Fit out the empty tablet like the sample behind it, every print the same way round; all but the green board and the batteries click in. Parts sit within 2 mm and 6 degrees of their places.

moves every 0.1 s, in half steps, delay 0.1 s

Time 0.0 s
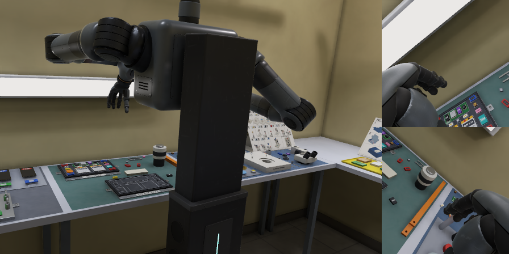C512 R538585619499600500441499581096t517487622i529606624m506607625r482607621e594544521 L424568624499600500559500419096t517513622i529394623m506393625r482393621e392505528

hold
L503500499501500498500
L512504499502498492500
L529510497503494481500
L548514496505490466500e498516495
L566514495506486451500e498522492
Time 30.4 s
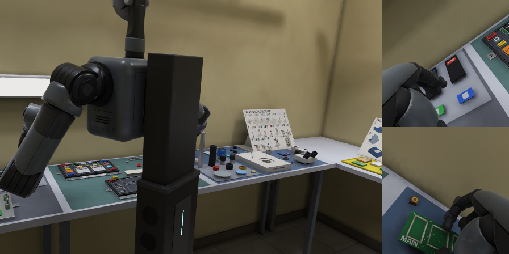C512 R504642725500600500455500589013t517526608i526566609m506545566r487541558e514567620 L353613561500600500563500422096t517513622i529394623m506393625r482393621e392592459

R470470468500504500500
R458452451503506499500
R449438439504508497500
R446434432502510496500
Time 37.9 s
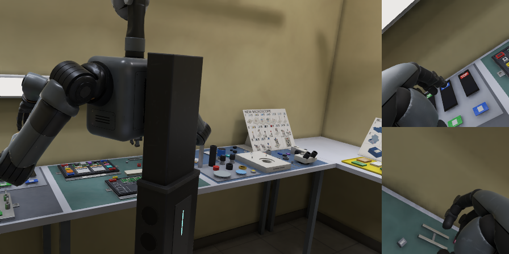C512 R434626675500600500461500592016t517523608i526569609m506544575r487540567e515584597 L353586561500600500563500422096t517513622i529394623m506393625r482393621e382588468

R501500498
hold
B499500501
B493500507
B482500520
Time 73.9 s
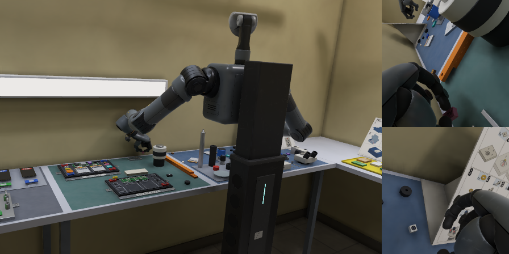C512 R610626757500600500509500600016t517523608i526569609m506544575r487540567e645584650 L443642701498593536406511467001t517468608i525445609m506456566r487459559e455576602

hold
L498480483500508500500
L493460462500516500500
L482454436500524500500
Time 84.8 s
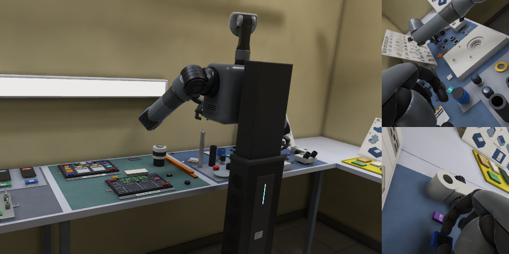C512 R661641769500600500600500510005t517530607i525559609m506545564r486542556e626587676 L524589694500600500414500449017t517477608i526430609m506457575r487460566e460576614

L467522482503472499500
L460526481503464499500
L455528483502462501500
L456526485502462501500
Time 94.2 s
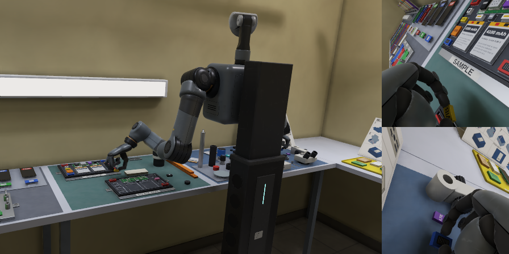C512 R661641769500600500600500510005t516530608i525558609m506545564r486543556e626587676 L424640610501598479596504526007t517471608i525439609m506455563r487458557e494590547

L503498490501538498500
L502500492500538500500
L502500492500538500500
L503500490501538498500
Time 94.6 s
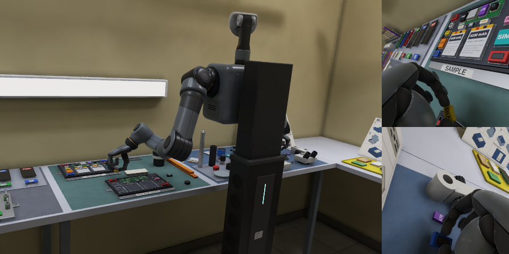C512 R661641769500600500600500510005t516530608i525558609m506545564r486543556e626587676 L424640608495598479600504497007t517471608i525439609m506455563r487458557e494583537

L501498489500538500500e491454450
L501498489500538500500
L501500489500538500500
L503500490503538499500
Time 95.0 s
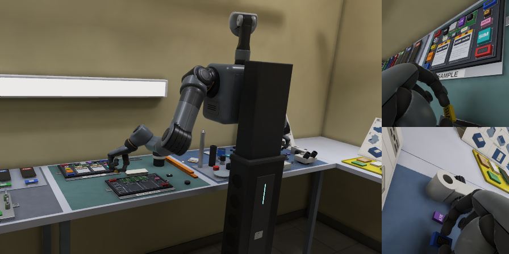C512 R661641769500600500600500510005t516530608i525558609m506545564r486543556e626587676 L424639606490598481595503469007t517471608i525439609m506455563r487458557e493573527

L503500490501538498500
L501500489500538500500
L501500489500538500500
L501500489500538500500e476444473
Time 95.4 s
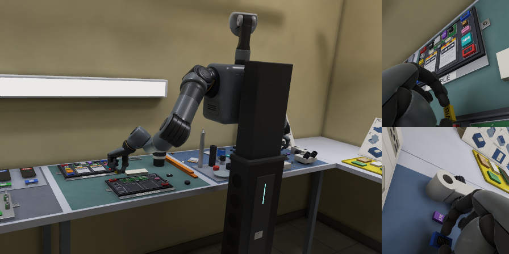C512 R661641769500600500600500510005t516530608i525558609m506545564r486543556e626587676 L425640604485598485582503443007t517471608i525439609m506455563r487458557e490563521

L503500490500540500500
Rt502509496i499493497 L501500489500540500500
L501500489500538500500
L501500489500538500500
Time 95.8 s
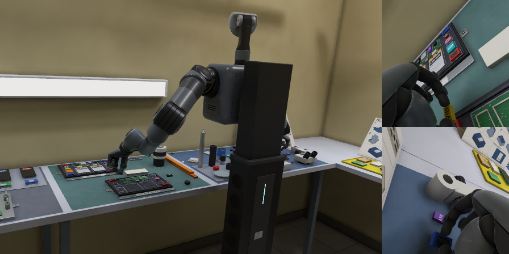C512 R661641769500600500600500510005t517530608i525558609m506545564r486543556e626587676 L425639602481598489561503421007t517471608i525439609m506455563r487458557e484551517

L503498490500538500500
L503498490500538500500
L502500488498538499500
L502500488498538499500
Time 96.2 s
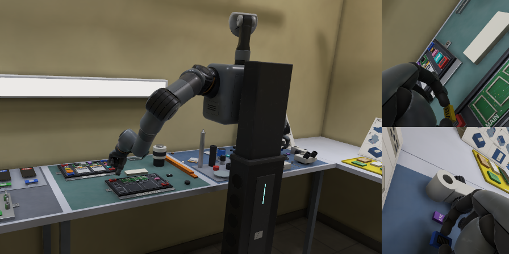C512 R661641769500600500600500510005t517530608i525558610m506545564r486543556e626587676 L426639600479598495536503407007t517471608i525439609m506455563r487458557e477540516

L501498489500538500500
L503498490500538500500
L504498488500538500500
L501498489500538500500
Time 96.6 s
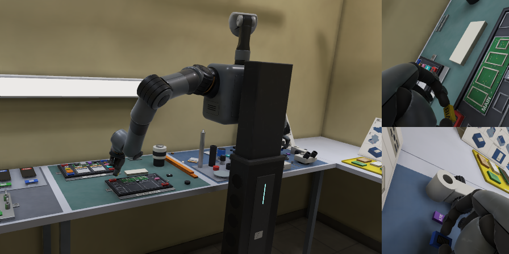C512 R661641769500600500600500510005t517530608i525558610m506545564r486543556e626587676 L427639597478598500508502400007t517471608i525439609m506455563r487458557e470531519

L501498489498538499500
L503500490498538499500
L504500488500538500500
L502500488500538500500
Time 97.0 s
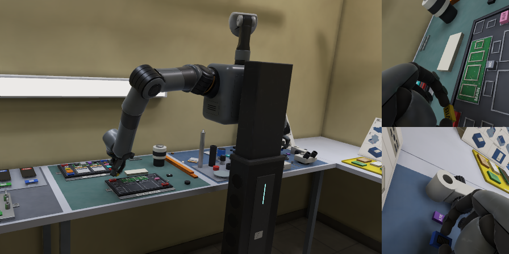C512 R661641769500600500600500510005t517530608i525558610m506545564r486543556e626587676 L427639595479598506479502402007t517471608i525439609m506455563r487458557e463525524

L502500488500538500500
L501500489498538499500
L501502489498540499500
L502504488500538500500
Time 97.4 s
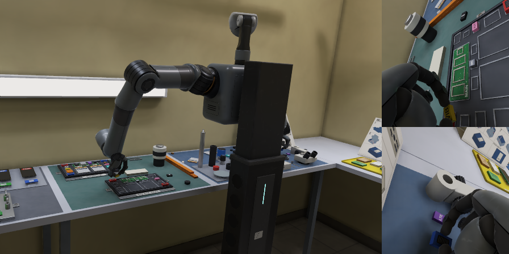C512 R661641769500600500600500510005t517530608i525558610m506545564r486543556e626587676 L428639593482598511452501412007t517471608i525439609m506455563r487458557e457522529

L502506488500534500500
L503508490499530502500
L502508492500524500500
L501508494498518499500
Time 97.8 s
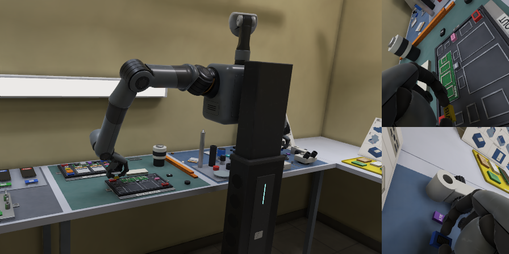C512 R661641769500600500600500510005t517530608i525558610m506545564r486543556e626587676 L428640590484597516432501427007t517471608i525439609m506455563r487458557e454523533

hold
hold
hold
L511518488
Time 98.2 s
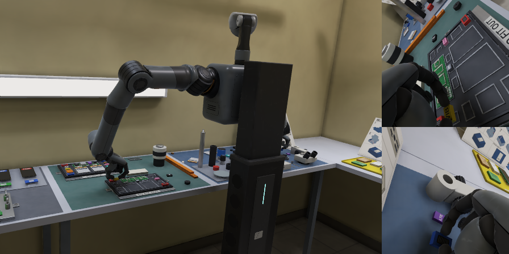C512 R661641769500600500600500510005t517530608i525558610m506545564r486543556e626587676 L428641590486598516428501431007t517471608i525439609m506455563r487458557e453524533

L519534478500502500500
L514528487
L504514497
L502508501
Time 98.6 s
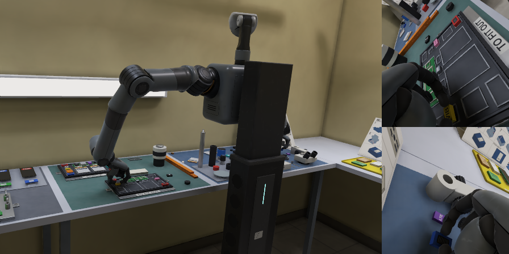C512 R661641769500600500600500510005t517530608i525558610m506545564r486543556e626587676 L431646587486598516427501432007t517471608i525439609m506455563r487458557e455528532

L501506503
hold
hold
hold
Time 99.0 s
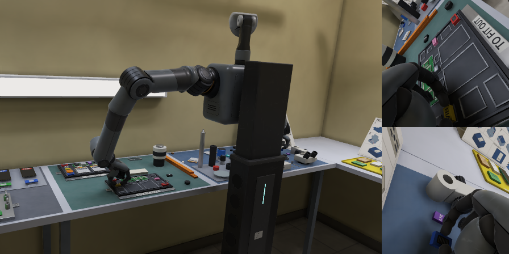C512 R661641769500600500600500510005t517530608i525558610m506545564r486543556e626587676 L431647587486598516427501432007t517471607i525439609m506455563r487458557e455529532

Lt500497499i500504498
Lt500500501i500501500
Lt500501500i500499500
Lt500502500i500498500
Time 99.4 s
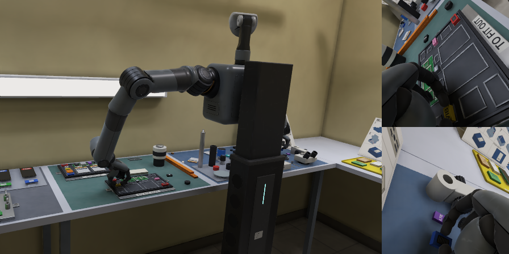C512 R661641769500600500600500510005t517530608i525558610m506545564r486543556e626587676 L431647587486598516427501432008t517472608i525439609m506455563r487458557e455529532

Lt500503500i500497500
Lt500504500i500497500
Li500495500m500500502r500501502
Lt501500500m500500506r500501505
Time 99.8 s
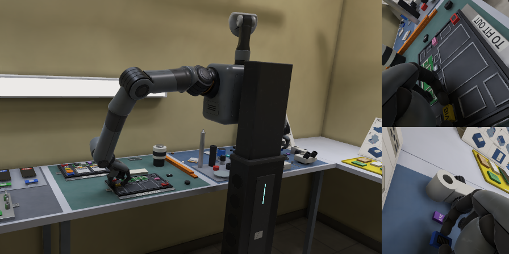C512 R661641769500600500600500510005t517530608i525558610m506545564r486543556e626587676 L431647587486598516427501432013t516475608i525436609m506455563r487458557e455529532

Lm500502507r500501505
Lm500501507r500501506
R500490491500498500500 L500492500m500500505r500501505
R503472477500492500500e522504467 L500476500m500499504
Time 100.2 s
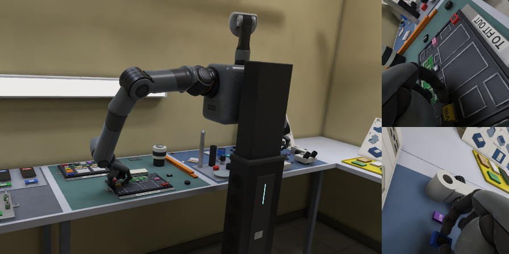C512 R661641769500600500600500510005t517530608i525558610m506545564r486543556e627588675 L431647587486598516427501432013t517475608i526433609m506457572r487460564e455529532

R507460454500482500500 L498458512500494500500
R511452429500472500500 L495444531499486497500
R513450412499466502500 L491448554496478495500t500502500i500498499
R515450408498464499500 L488466578494470494500
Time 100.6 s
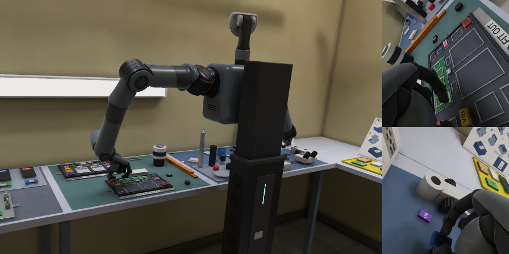C512 R663632757500600501597500526005t517530608i525558610m506545564r486543556e635590656 L430638592486598514432501427014t517475608i526433609m506456575r487460566e453519535

R513452407498466499500 L485482592495464493500t500501500i500499500
R511450408499466502500e534476386 L488490594496462491500
R512446409499466502500t502508497i499492495e531466387 L493494594496462491500
R514446410500468500500e524460392 L500492593496464491500
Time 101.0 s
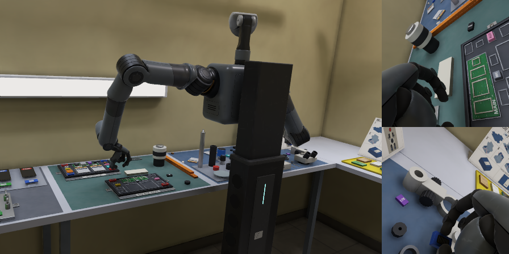C512 R666621737500600500587500550005t517530608i525558610m506545564r486543556e643585631 L428634611489599506454500411016t517476608i526431609m506456575r487460566e448521540

R514448414500470500500 L505488591498464492500
R512452422497474501500 L513482591498462490500
R509460437497480501500 L515478585498464490500
R507470454499486502500 L518474577500468491500
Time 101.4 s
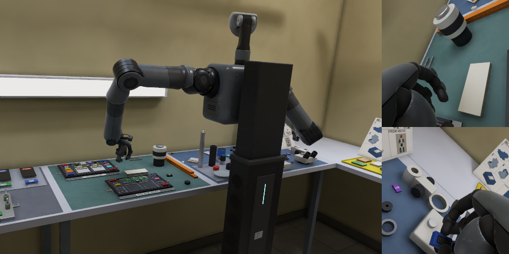C512 R669610719501600500574499567005t517530608i525558610m506545564r486543556e645576611 L430631630495600501480500402016t517476608i526431609m506456575r487460566e443523547

R503482472499492502500 L514474567499472493500
L510480553500480496500
L503486536502488496500
R500502500500500500500 L503494515
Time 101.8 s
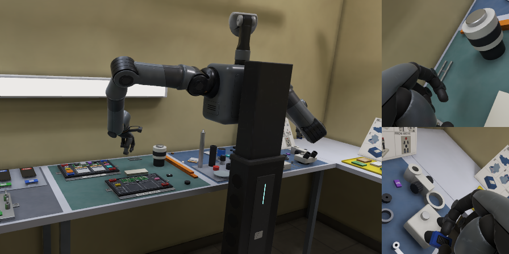C512 R670607714500600500571500571005t517530608i525558610m506545564r486543556e644574607 L432627643499600500498500400016t517476608i526431609m506456575r487460566e440521554

R501500498
hold
hold
B500500503
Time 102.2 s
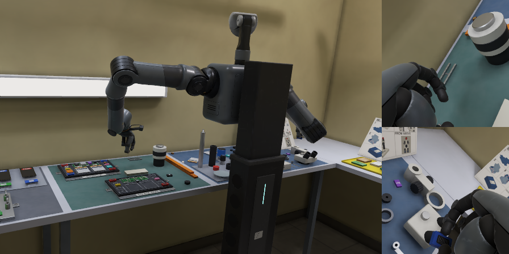C512 R670607714500600500571500571005t517530608i525558610m506545564r486543556e644574607 L432626644500600501499501400016t517476608i526431609m506456575r487460566e440521554

B500500512
B500500527
R497498501 L499500497 B500500542
L497500496 B500500553
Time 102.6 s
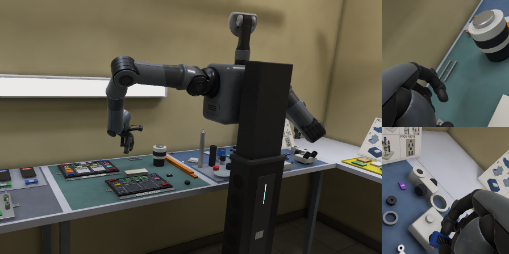C512 R664607719500600500567500574005t517530608i525558610m506545564r486543556e643574613 L430626637500600501504501400016t517476608i526431609m506456575r487460566e443521546

R497500501 L499500497500498500500 B500500561
B500500568
R499500502 L500500500 B500500573
B500500576
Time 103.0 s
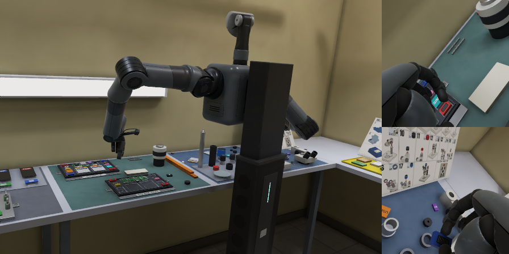C512 R639607736500600500552500585005t517530608i525558610m506545564r486543556e639574629 L425626611500600501524501403016t517476608i526431609m506456575r487460566e456521523

B500500576
B500500573
B500500566
B500500557
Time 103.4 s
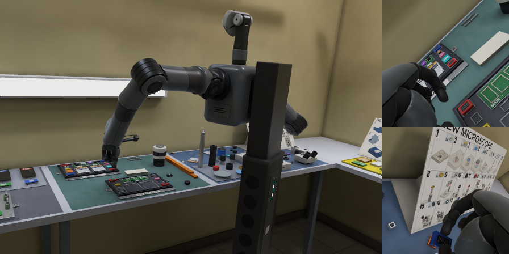C512 R606607750500600500532500595005t517530608i525558610m506545564r486543556e631574645 L426627580500600500545501410016t517476608i526431609m506456575r487460566e475521502

B500500547
B500500535
R503500499 L499500502 B500500522
B499500510
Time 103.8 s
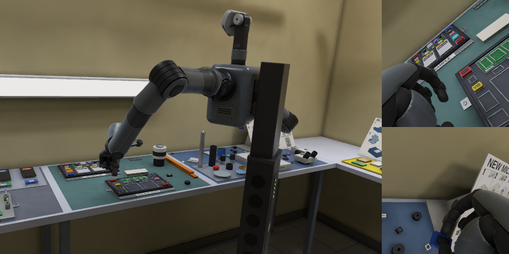C512 R586607754500600500519500598005t517530608i525558610m506545564r486543556e625574652 L430627563500600501556501417016t517476608i526431609m506456575r487460566e487521492

R504500500 L498498504 B494500508
L501498503498502499500 B484500518
R503500499 L504498497e505506496 B473499534
R504498497 Le508506493 B462498549
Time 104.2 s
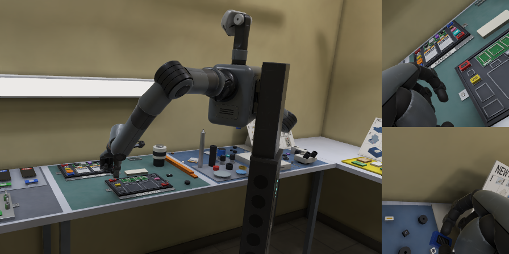C512 R584607754501600500515500599005t517530608i525558610m506545564r486543556e628574653 L434627557500600500558499419016t517476608i526431609m506456575r487460566e498521486

L509498491502498501500 B453497559
B446497564
R502502501 B442496569
R499502502 B439496573
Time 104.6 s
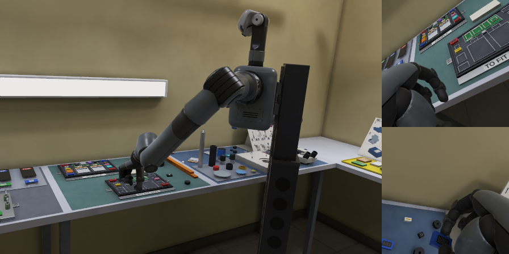C512 R576607748500600500497500600005t517530608i525558610m506545564r486543556e638574658 L465627527500600500573500431016t517476608i526431609m506456575r487460566e543522469

B439496574
B441496570
B446497565
B452497557
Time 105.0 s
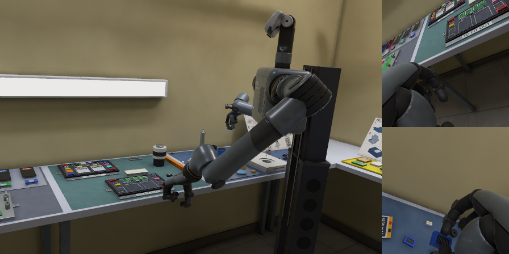C512 R568607740500600500475500597005t517530608i525558610m506545564r486543556e648574666 L509626500500600500586501449016t517476608i526431609m506456575r487460566e597522461

B460498547
R496502503 B470499535
L495502502 B481499521
R497502501
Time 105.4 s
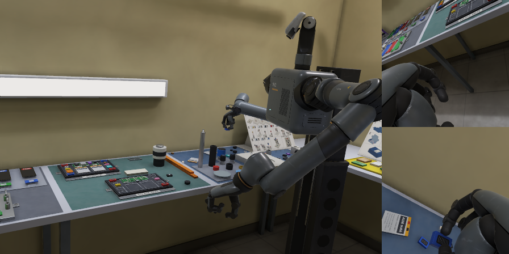C512 R565607735500600500462500593005t517530608i525558610m506545564r486543556e653574671 L538626489499600500592501461016t517476608i526431609m506456575r487460566e625522461

R497502501 L493502501
hold
hold
hold
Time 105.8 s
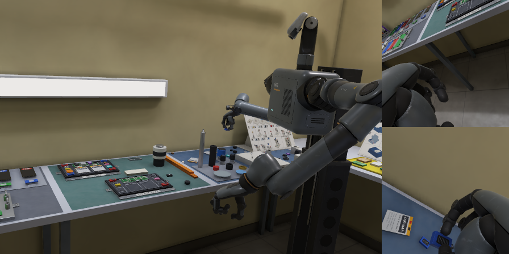C512 R564607735501600500462500592005t517530608i525558610m506545564r486543556e654574670 L538627489500600500592500461016t517476608i526431609m506456575r487460566e625522461

hold
hold
hold
hold
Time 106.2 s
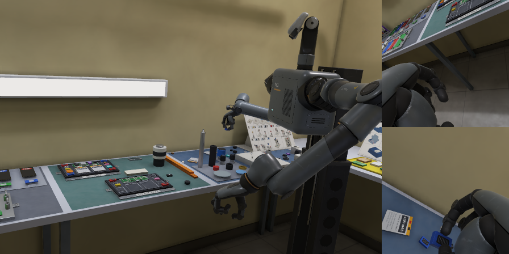C512 R565607735500600500462500592005t517530608i525558610m506545564r486543556e653574670 L538626489500600500592500461016t517476608i526431609m506456575r487460566e625522461

hold
R484500483
R462502461500502500500
R435506447498504499500
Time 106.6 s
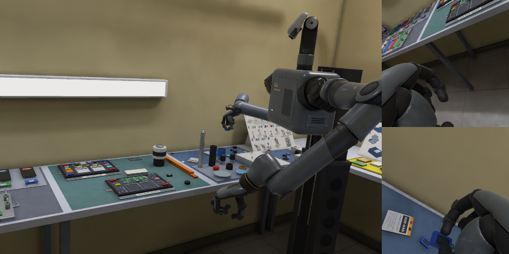C512 R562607732500600500462500592005t517530608i525558610m506545564r486543556e651576671 L539626489500600500592500462016t517476608i526431609m506456575r487460566e625522461

R416510441498504499500
R407514445498504499500e426538528
R404516451497506501500e418536531
R404518451496506500500e413534523
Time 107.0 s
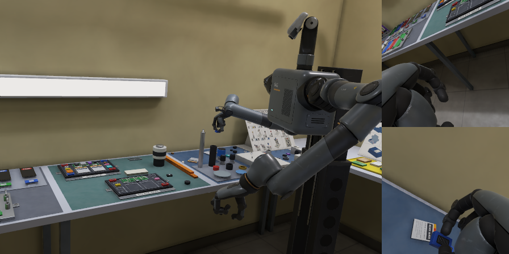C512 R544609720501600499465501594005t517530608i525558610m506545564r486543556e636584676 L538626489500600500592500462016t517476608i526431609m506456575r487460566e625522461

R406518447496504500500e409532513
R410518438e414528504
R417518431498502499500e422524497
R426518422e429520489
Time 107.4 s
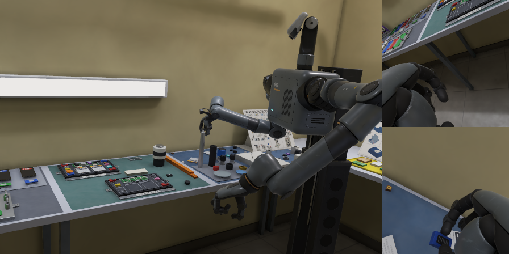C512 R524613707501600497468503595005t517530608i525558610m506545564r486543556e617590677 L538626489500600500592500462016t517476608i526431609m506456575r487460566e625522461

R432516416497498501500
R440516409497496501500
R444516406
R449516405500496500500
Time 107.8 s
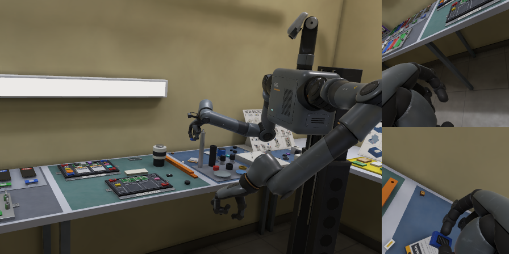C512 R510617688501600496467505594005t517530608i525558610m506545564r486543556e603594672 L538626489500600500592500462016t517476608i526431609m506456575r487460566e625522461

R449516405498496499500
R449518405498498499500e441508466
R446520405e439504465
R445522407501498498500
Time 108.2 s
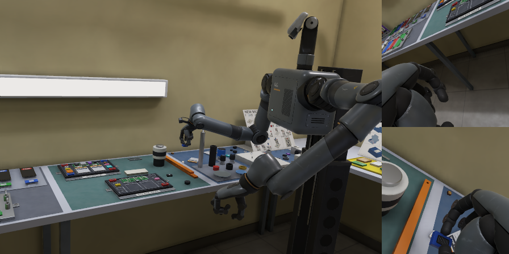C512 R499621667502600496465505594005t517530608i525558610m506545564r486543556e591596664 L538626489500600500592500462016t517476608i526431609m506456575r487460566e625522461

R442524410501500498500
R438528412
R436532416500502500500
R433538421500504500500
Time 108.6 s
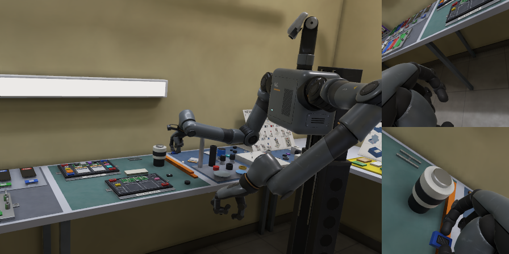C512 R486626648503600496466504594005t517530608i525558610m506545564r486543556e576595652 L538626489500600500592500462016t517476608i526431609m506456575r487460566e625522461

R435542427
R440544434500502500500
R449544443
R464538458
